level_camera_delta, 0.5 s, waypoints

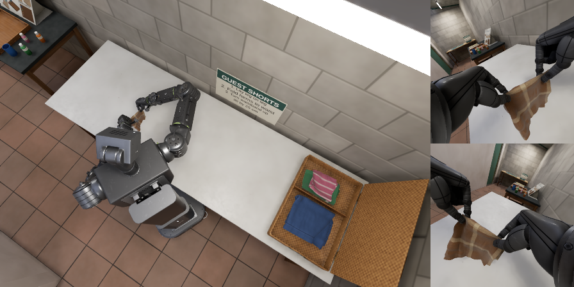R -462 1397 740, -31 92 -24, -84 -15 52, 0, tips 15 30 105, 14 42 105, 5 38 53, -8 36 47, -18 35 42. L -519 1396 666, 15 91 38, 74 15 -66, 0, tips 14 -33 105, 16 -44 106, 6 -38 53, -8 -36 47, -18 -35 42. Base. Camera 1583, 3 94 34, 100 -3 0

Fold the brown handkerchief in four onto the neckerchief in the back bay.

R499471560508511512500t500516494i503485493m500499500r500499500l501499501 L492470565510511510500t499483493i500517492m500500500r500500500l500500500 B500500500
